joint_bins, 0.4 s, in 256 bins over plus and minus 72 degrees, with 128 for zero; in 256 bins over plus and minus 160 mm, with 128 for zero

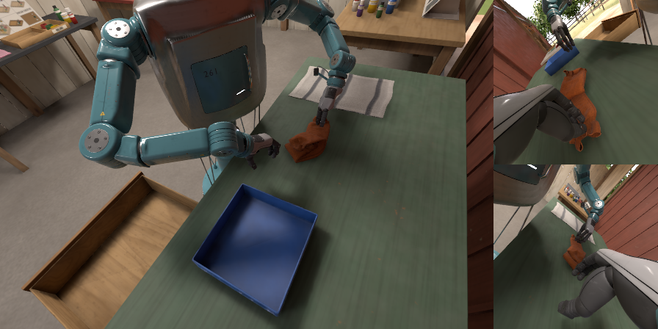R joints 69 34 -78 103 91 -55 -39, 406 -20 881, -1 10 -100, -14 99 10, 56, tips 15 11 124, 21 82 126, 4 82 126. L joints -27 62 8 124 82 -46 -38, 318 299 817, 0 -10 -99, -62 78 -8, 3, tips 15 -36 124, 21 -52 126, 4 -56 125. Torso joints 297. Base. Camera 818 -243 1437, -59 24 -77, 48 87 -10

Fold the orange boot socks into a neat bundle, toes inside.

128 128 128 128 128 128 128 148 128 128 128 128 128 128 128 128 128 131 128 126 128 127 128 130 0 128 125 128 128 130 127 128 132 128 128 128 128 128
